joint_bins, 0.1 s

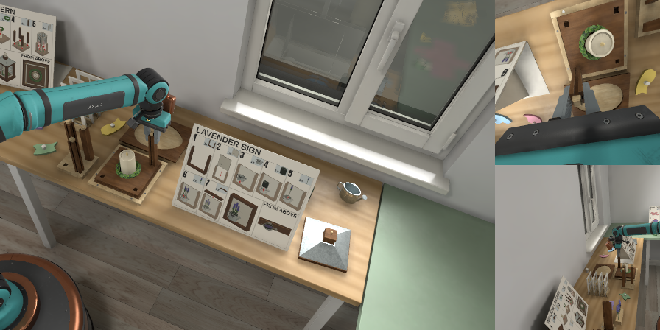R joints 31 4 99 0 76 -27, 609 -324 921, 0 0 -100, 7 100 0, 21. Base. Camera -260 -740 1953, 65 6 -76, 27 -95 15

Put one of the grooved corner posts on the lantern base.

128 128 128 128 127 128 98 128 128 128
